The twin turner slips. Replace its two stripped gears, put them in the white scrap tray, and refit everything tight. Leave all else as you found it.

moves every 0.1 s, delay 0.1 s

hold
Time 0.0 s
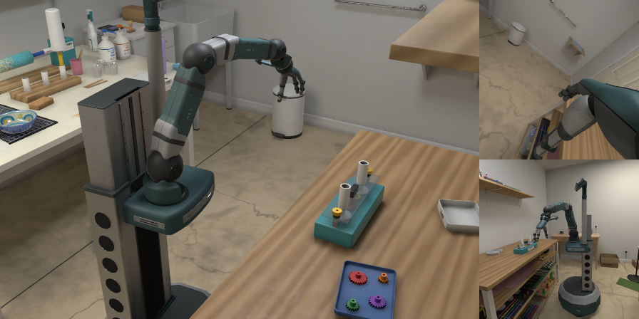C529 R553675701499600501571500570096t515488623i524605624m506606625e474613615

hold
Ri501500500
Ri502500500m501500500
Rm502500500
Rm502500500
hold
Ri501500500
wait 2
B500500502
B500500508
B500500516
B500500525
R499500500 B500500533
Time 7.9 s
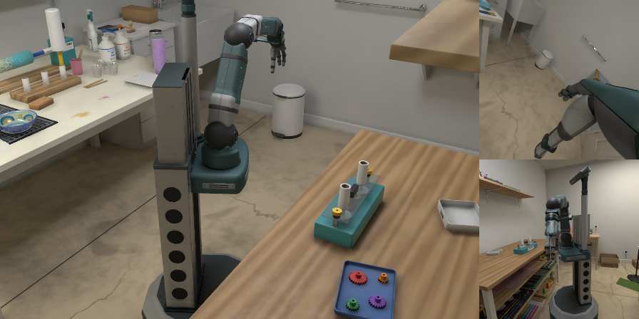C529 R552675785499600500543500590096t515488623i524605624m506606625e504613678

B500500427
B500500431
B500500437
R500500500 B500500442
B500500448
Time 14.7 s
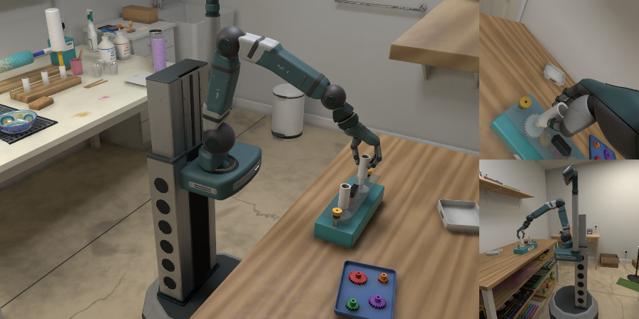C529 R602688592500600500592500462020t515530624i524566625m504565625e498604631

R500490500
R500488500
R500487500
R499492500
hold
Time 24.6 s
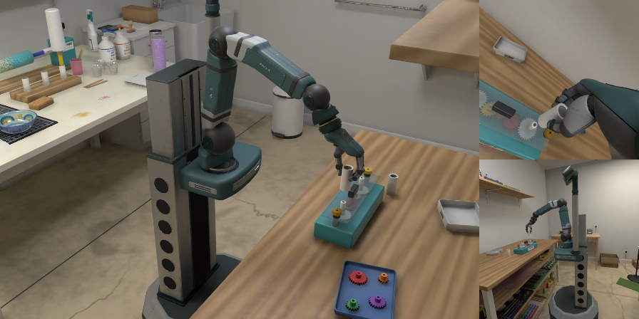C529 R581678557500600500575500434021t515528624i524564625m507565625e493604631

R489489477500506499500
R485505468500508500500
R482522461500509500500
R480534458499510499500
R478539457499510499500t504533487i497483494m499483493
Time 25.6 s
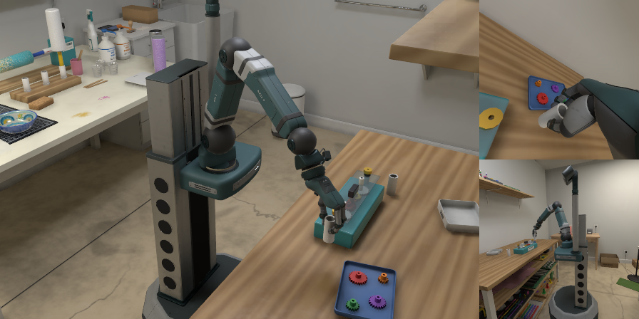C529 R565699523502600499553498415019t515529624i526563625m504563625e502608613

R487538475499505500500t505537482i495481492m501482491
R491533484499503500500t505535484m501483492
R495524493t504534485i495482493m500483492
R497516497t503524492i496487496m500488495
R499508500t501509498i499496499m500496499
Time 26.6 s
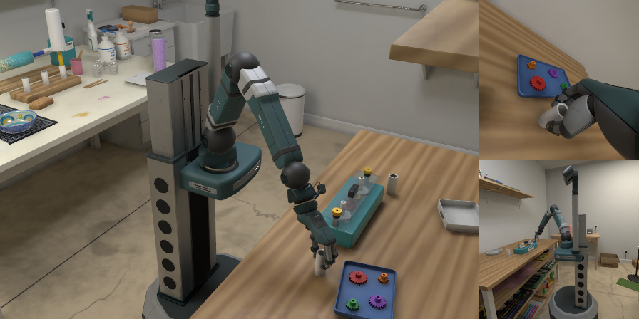C529 R559719512502600498546497411028t515525624i526568626m505568626e507615599

Rt500494500i498507500m501507500
Rm501501500
hold
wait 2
R500494500
R500488500
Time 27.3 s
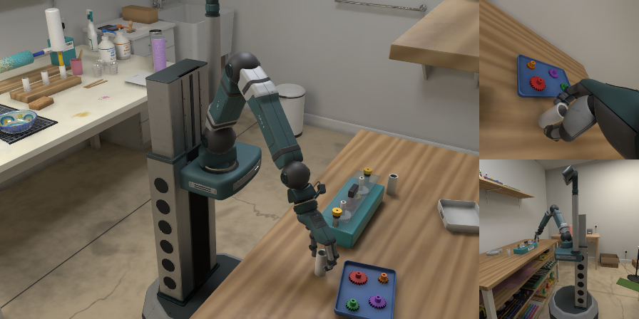C529 R559718512502600498546497411045t515517624i524577626m506577626e507615599

R500478500
R500471501
R503469507500499500500
R507472516500497500500t500501500i499499499m500499499
R513476529501494501500t501509499i499495499m500495499
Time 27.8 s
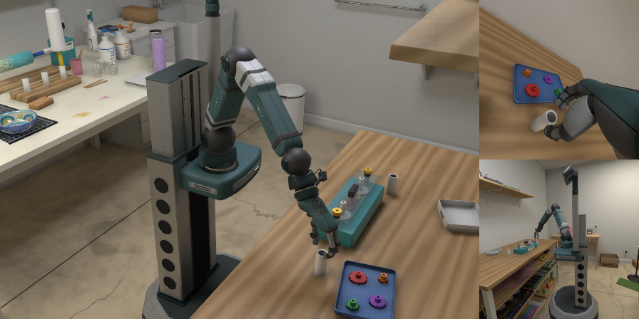C529 R559707513503600498547497412045t515517624i524577626m506577626e504611605

R518479541501492501500t500501500i500499500m500499500
R522483549501490501500t501513498i500494500m500494499
R523485551501489501500t500498500i500501500m500501500
R521487547501489501500
R518489540501491501500t500494501
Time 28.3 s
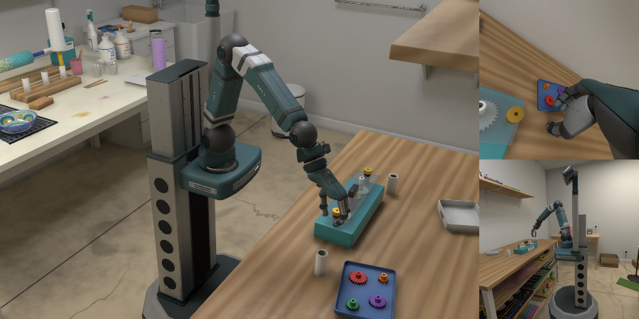C529 R568696533501600499560499420031t516526623i524572625m506572625e500606619

R514493529501493501500
R510496518
R506498509501498500500
hold
R501500501
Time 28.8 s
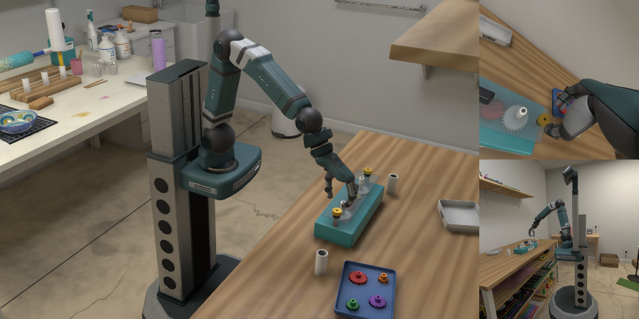C529 R574693546500600500568500426040t515520624i524575625m506574625e497605625

hold
hold
hold
R500501500500502499500
R500501500501504497500
R499502500502507495500
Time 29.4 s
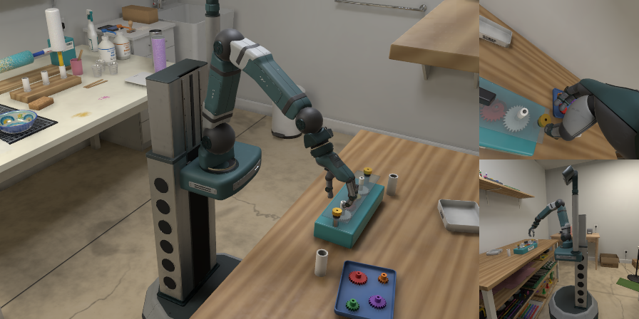C529 R574693547501600501567500425040t515520624i524575625m506574625e497605625

R498504499504511493500
R498506499505514491500
R498507499506516489500
R497507499506517488500
R496507499506518487500
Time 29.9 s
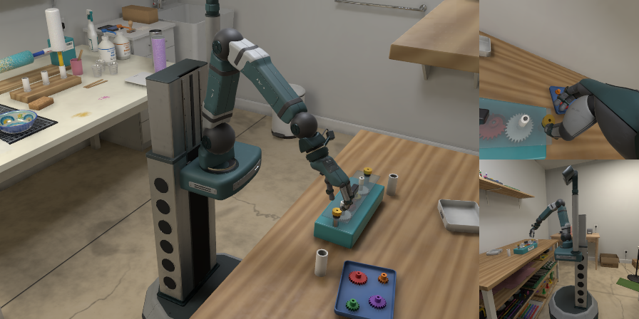C529 R574695547517598507547497412040t515520624i524575625m506574625e496605625

R497507499506516488500
R498507500506514490500
R498507500504510492500
R498508500503507495500t500505500i500496500m500496500
R499510499
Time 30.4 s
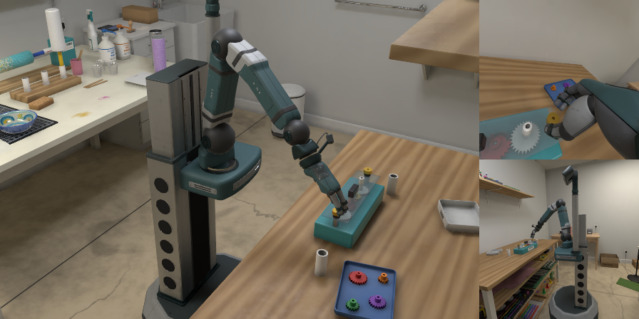C529 R574699547538592508524499403040t515520624i524575625m506574625e495605626

R500512500501501499500t500505500m500496500
R500508500t500504500i500496500m500496500
Rt500503500m500496500
Rt500503500i500497500m500496500
Rt500503500i500496500m500496500
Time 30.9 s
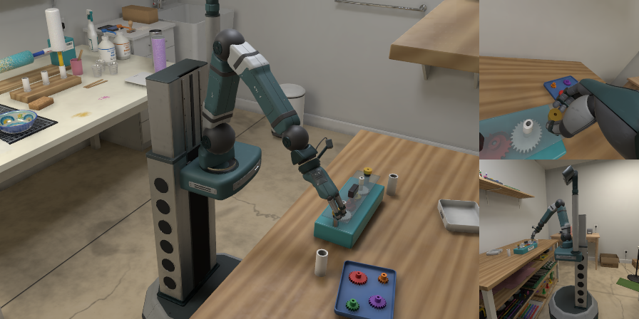C529 R574703547539592509522500402026t516526624i524568625m506567625e497605624

Rt499504500m500496500
R500500500499498501500t499499500i500496500m500496500
R502500500496489509500i500496500m500501500
R504499500494479518500t500506499i500499500m500498499
R505499501492473521500t501516496i499496499m500495498
R505499501489471520500t502522493i499492497m500491496
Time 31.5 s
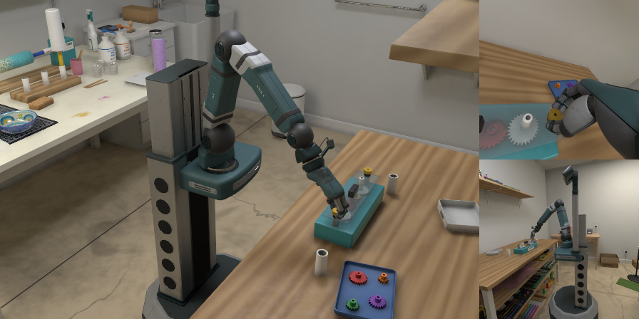C529 R574703547521597509541500409023t515527624i524565625m506565625e498605623

R504499502487470517500t501517495i499493498m500492497
R504499502486470516500t501519494i499492497m500491496
R504499503484470514500t501521493i498491497m499490496
R503500504482470512500t501522492
R502500505480471511500
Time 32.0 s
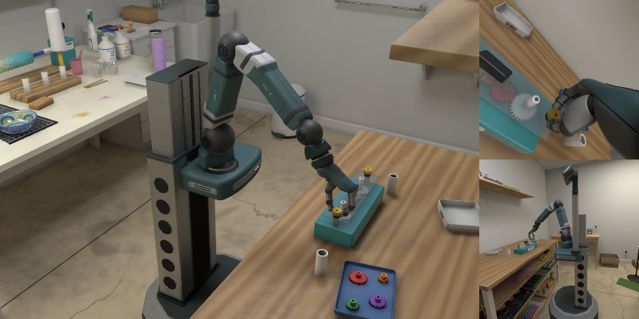C529 R574703547491599486583500444020t516529624i524564624m506564625e500606622

R501500505480473509500t501517495i499494498m500493497
R501500503487484505500t500506499i500498500m500498499
R501500501497496501500t500499500i500501500m500501500
R501499498507509497500t500497500i500503500m500503500
R500499497514518494500t500497500i500504500m500503500
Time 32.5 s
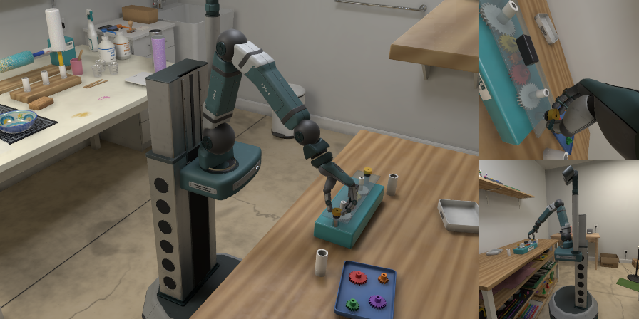C529 R575703547489593464595500469023t515527625i523564625m505565625e499605624

R499499496517523492500i500503500
R499499496517524491500i501500500
R498500496515525490500t500499500i500500501m501501500
R497500496513524490500i500501501m501502500
R491500493508517493500
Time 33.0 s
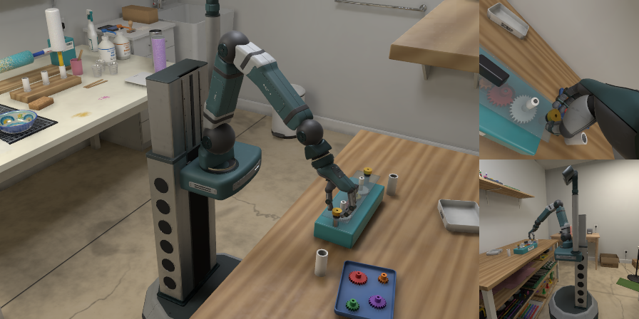C529 R575702547494600493577500436028t515525625i524567625m506568625e500606622

R488500490502509497500i500501500
R490500493i500501500
hold
R499500499
hold
R499500500
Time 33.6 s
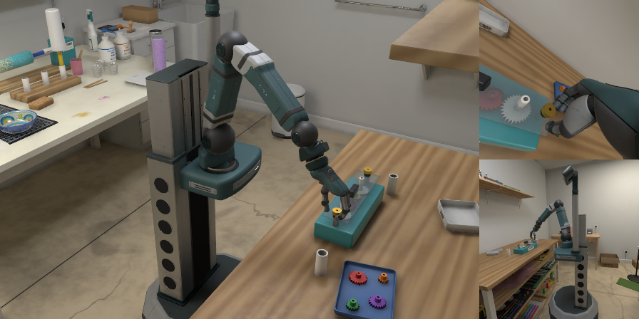C529 R571702544500600500565500424030t515524624i524569625m506569625e499606622

R497499506
R495499511500499500500
R501500510500498500500
R508501508501497501500
R511501508501497501500i500492499
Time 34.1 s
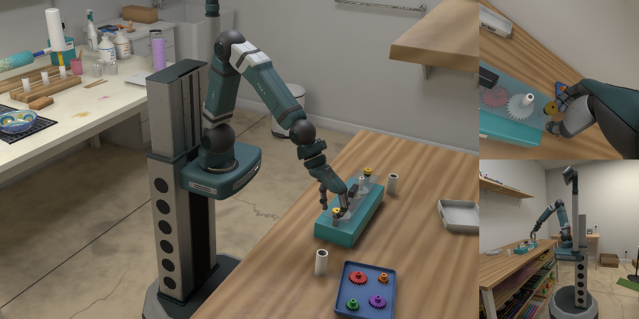C529 R571702547500600499567499425033t515524624i524576626m506569625e498605623

R509500509500497500500i500491498
R507500511
R506500512500497500500i500494499
R504500512m500494499
R503501510501498500500i500501501
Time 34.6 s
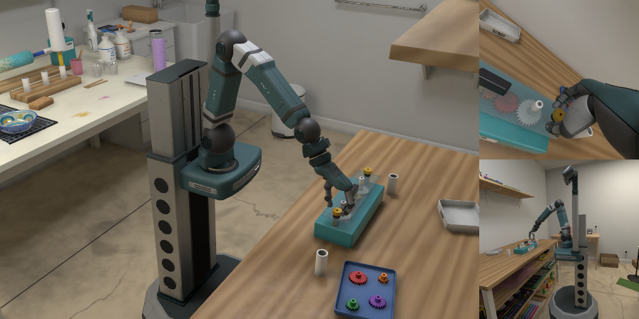C529 R575702551500600499570499429032t515524624i524566625m506576626e499605624

R504501503i500503501m500490498
R505501495m500490498
R507500486500501500500i500502500m500491497
R506500481500502500500m500494498
R502500484500502500500m500499500
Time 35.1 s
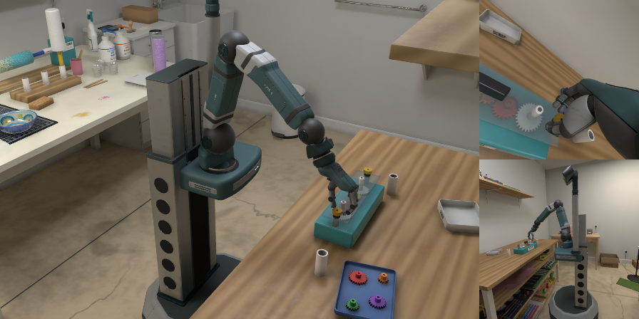C529 R578702549500600500570500429028t515524624i524569625m507566624e500606622

R497500490500502500500m500503501
R492500493500502500500t497504499m500504501
R491500493500502500500t495505499m500504501
R493499491500502500500t494507499
R497499489500502500500t495509499
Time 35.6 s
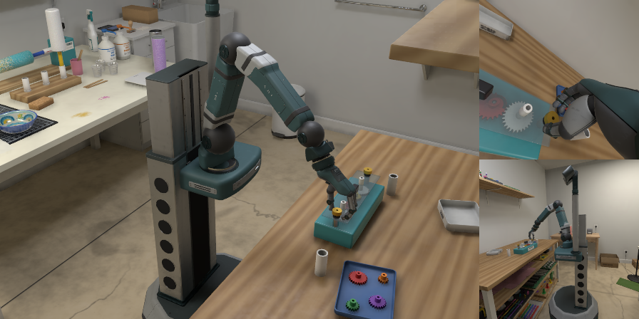C529 R575702544500600500567500426035t517519625i524569625m507569625e501606620

R500500489t497510498
R500500493499501499500t499510498
R493500503t502510498
R485499512500501500500t503508499
R485499515500500500500t503505500
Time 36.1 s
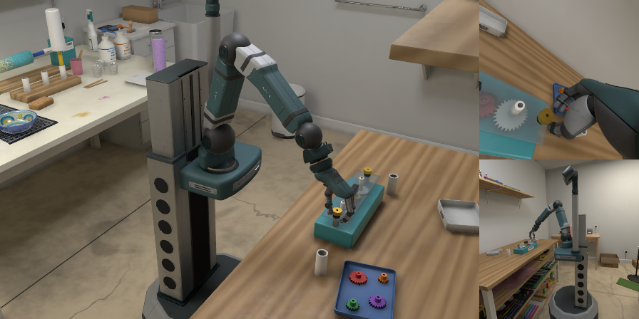C529 R574702542500600500566500425028t511526623i524569625m507570625e501606619

R492500514500499500500t502497501
R502501510500498500500t502495501
R509501508501497501500t501494501
R511501508501497501500i500493499
R509500509500497500500i500492499
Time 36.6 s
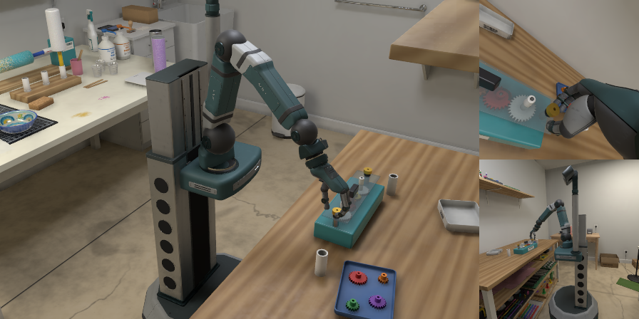C529 R572702548500600500567500426032t515525624i524574626m507570626e498605623

R507500511500497500500i500493499
R507501512500497500500i499494499m500497499
R505501511m500494498
R503500510501498500500i500501500m500492498
R503500504i500503501m500491498
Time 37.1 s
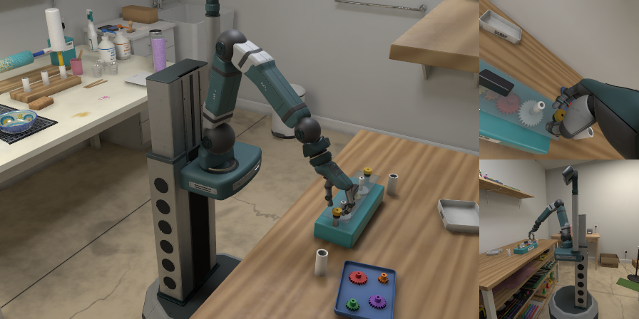C529 R575702552500600499570499429031t515524624i523566625m507575626e498605624

R505501495m500490498
R507501486500501500500m499491497
R507500481500502500500i500501500m499493498
R502499484500503500500m499499500
R497499490m500503501
